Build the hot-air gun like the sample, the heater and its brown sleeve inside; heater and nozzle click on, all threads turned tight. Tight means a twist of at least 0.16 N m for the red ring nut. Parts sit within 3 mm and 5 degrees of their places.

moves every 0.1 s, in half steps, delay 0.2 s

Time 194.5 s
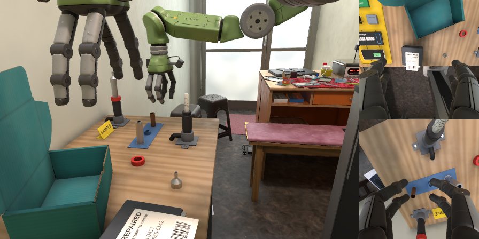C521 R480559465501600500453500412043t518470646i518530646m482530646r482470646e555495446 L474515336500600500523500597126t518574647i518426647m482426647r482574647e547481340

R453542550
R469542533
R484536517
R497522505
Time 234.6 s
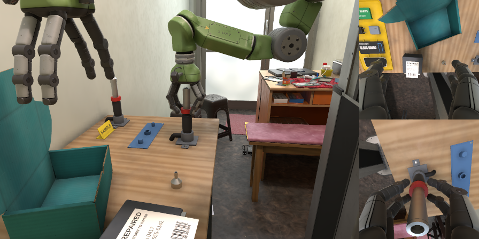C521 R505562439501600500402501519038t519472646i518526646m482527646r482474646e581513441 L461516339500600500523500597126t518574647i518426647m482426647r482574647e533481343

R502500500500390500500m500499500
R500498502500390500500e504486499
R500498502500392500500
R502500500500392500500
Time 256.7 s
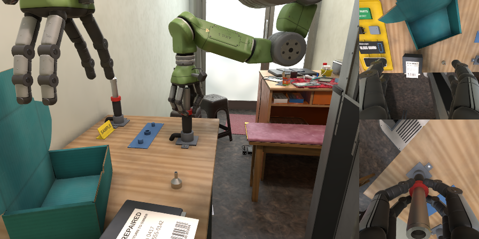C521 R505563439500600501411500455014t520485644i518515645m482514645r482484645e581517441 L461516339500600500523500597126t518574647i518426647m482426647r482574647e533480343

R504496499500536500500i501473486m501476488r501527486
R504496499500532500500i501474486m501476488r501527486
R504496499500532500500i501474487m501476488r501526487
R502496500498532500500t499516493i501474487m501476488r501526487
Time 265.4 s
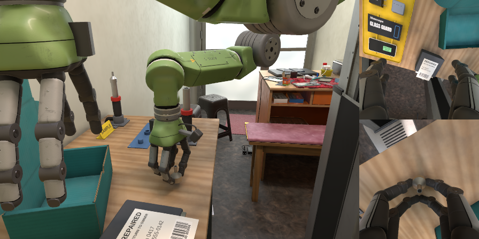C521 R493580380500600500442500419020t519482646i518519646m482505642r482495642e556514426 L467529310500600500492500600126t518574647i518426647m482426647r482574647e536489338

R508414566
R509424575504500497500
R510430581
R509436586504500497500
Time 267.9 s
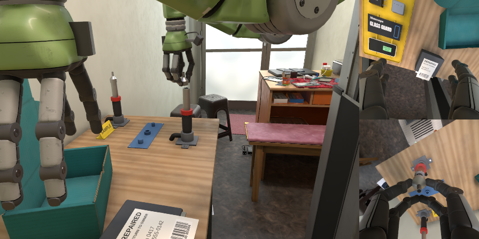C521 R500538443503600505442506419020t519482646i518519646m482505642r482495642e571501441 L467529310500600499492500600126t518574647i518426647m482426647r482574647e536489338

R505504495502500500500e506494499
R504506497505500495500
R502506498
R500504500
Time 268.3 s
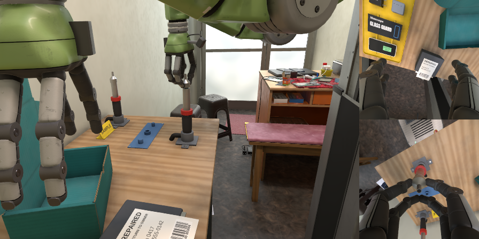C521 R502540442503600506442507419020t519482646i518519646m482505642r482495642e572500441 L468529310500600499492501600126t518574647i518426647m482426647r482574647e536489338

R502502502
hold
R505500503
R505500503
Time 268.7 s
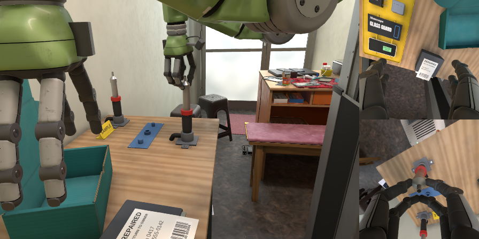C521 R501541442505600507443509419020t519482646i518519646m482505642r482495642e572501441 L467529310500600499492500600126t518574647i518426647m482426647r482574647e536489338

R504500501498500502500
R504502501493500505500
R502502502489500508500
R503500504489500508500
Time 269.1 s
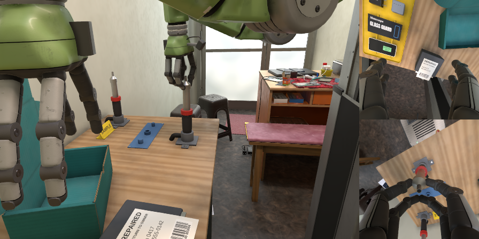C521 R502541442504600506443507418020t519482646i518519646m482505642r482495642e573502441 L467529310500600499492500600126t518574647i518426647m482426647r482574647e536489338

R502500502493500505500
R502500502
hold
hold
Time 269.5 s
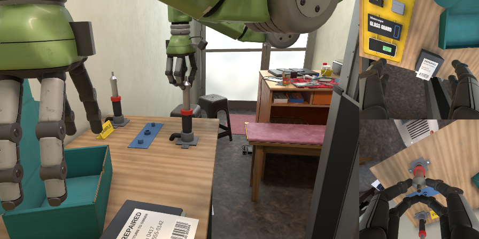C521 R502541442499600499442499418020t519482646i518518646m482505642r482495642e575504441 L468529310500600499492500600126t518574647i518426647m482426647r482574647e536489338

R502500500500498500500t500515495i500478491m500488494r500512494
R502500500500496500500t500503499i500494499m500497499r500503499
Rt500499500i500501500m500501500r500499500
Ri500501500m500501500r500499500
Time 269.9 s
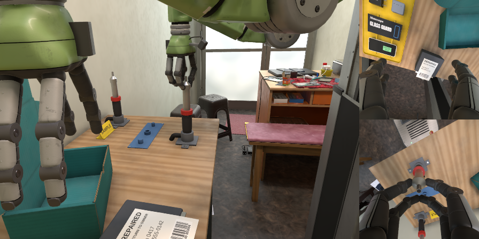C521 R502541442499600499444499417022t519481646i518519646m482506642r482494642e575504441 L467529310500600500492500600126t518574647i518426647m482426647r482574647e536489338

Rt500499500i500502500m500502500r500498500
Rt500498500i500502500m500502500r500498500
Rt500493500i500506500m500511502r500489502
Rt500488500i500511500m500519503r500481503
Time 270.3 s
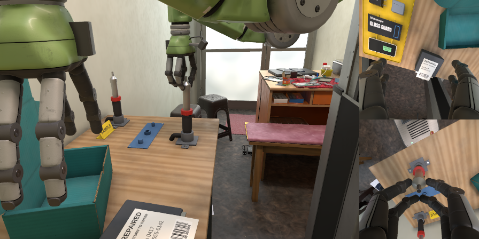C521 R502541442499600500444499417026t519479646i518522647m482508643r482492643e575504441 L467529310500600499492500600126t518574647i518426647m482426647r482574647e536489338

Rt500491500i500508500m500519503r500481503
Rt500496500m500514502r500486502
hold
R508512497m500504501e510500500
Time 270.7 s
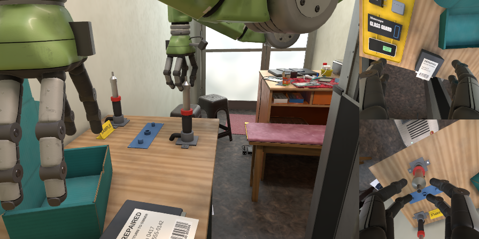C521 R502541442499600500444499417046t519469646i518530647m482527646r482473646e575504441 L467529310500600499492500600126t518574647i518426647m482426647r482574647e536489338

R515528492r500498500e520502499
R517544491e522508501
R515554494500498500500
R510552497
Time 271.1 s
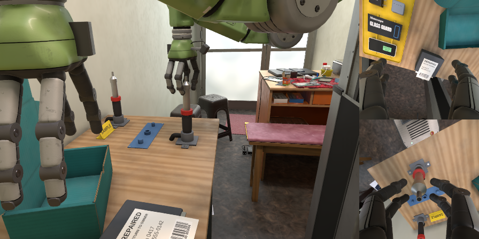C521 R504547441500600500444500417045t519469646i518531647m482530647r482470646e578504441 L467529310500600499492500600126t518574647i518426647m482426647r482574647e536489338

R504542497500500500500
R502532500
R502524500
R504520501
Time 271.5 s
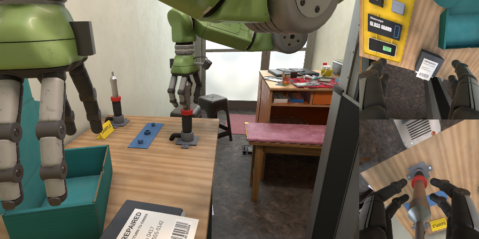C521 R505557440500600500444500417045t519469646i518531647m482530647r482469646e580508441 L467529310500600499492500600126t518574647i518426647m482426647r482574647e536489338

R504520501
R504524501
R504526501
R506528501 L500500502
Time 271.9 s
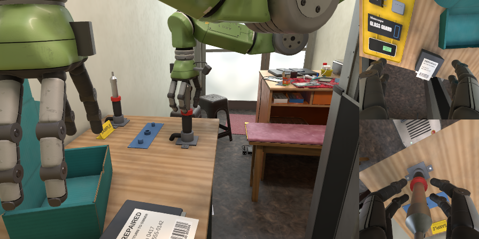C521 R504559440499600500444499417045t519469646i518531647m482530647r482469646e580509441 L468529310500600500492500600126t518574647i518426647m482426647r482574647e536489338

R509530503
R507524503
hold
hold
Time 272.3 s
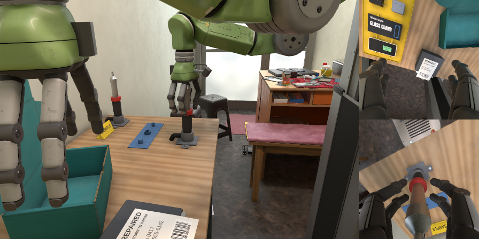C521 R504560440499600499444499417045t519469646i518531647m482530647r482469646e581509441 L468529310499600500492500600126t518574647i518426647m482426647r482574647e536489338

R507502503t500496500i500505500m500505500r500495500
R507476503t500493500i500507500m500508500r500493500
R502442502i500507500
R502414500
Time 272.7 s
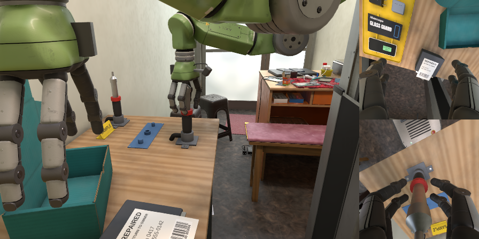C521 R505559440500600500444500417052t519466646i518534647m482534647r482466646e581509441 L468530310500600500492500600126t518574647i518426647m482426647r482574647e536489338

R509406495
R516406487e500444500
R532418473e519436503
R548434458e535446505
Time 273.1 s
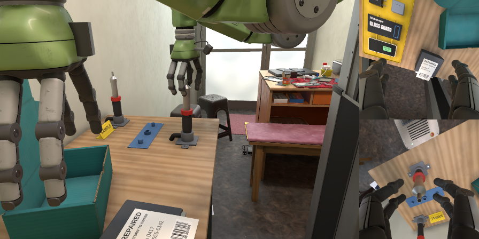C521 R506539439499600500444499417060t519462646i518538647m482538647r482463646e580500441 L468529310500600500492500600126t518574647i518426647m482426647r482574647e536489338

R559450447e542462512
R562460442
R560476444
R553490451
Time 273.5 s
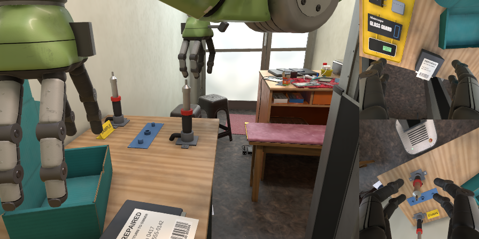C521 R517527428499600500444500417060t519462646i518538647m482538647r482463646e588491443 L468529310500600500492500600126t518574647i518426647m482426647r482574647e536489338

R539506466
R525516480
R513514490
hold
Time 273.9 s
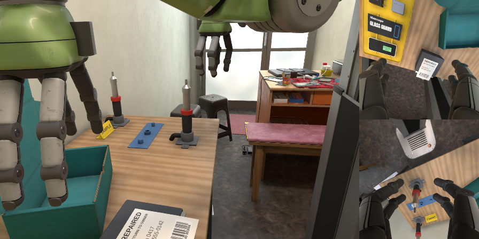C521 R526528420500600500444500417060t519462646i518538647m482538647r482463646e593492447 L468529310500600499492500600126t518574647i518426647m482426647r482574647e536489338

hold
hold
hold
hold
